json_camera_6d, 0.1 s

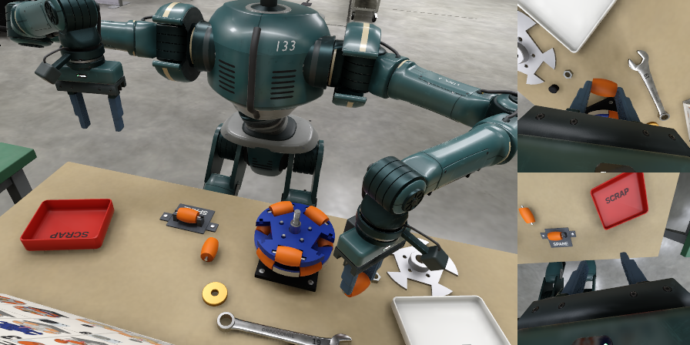R -313 -99 682, -5 79 61, -100 -9 3, 58. L 170 181 581, -5 79 61, -84 30 -45, 43. Base. Camera 1369, 5 -79 -61
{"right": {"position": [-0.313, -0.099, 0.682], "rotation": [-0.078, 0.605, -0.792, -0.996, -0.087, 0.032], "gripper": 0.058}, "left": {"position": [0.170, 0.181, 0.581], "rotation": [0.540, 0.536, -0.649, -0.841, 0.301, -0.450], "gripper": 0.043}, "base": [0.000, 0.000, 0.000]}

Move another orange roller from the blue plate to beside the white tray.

{"right": {"position": [-0.313, -0.099, 0.682], "rotation": [-0.078, 0.605, -0.792, -0.996, -0.087, 0.032], "gripper": 0.058}, "left": {"position": [0.183, 0.217, 0.585], "rotation": [0.416, 0.568, -0.710, -0.908, 0.224, -0.354], "gripper": 0.031}, "base": [0.000, 0.000, 0.000]}
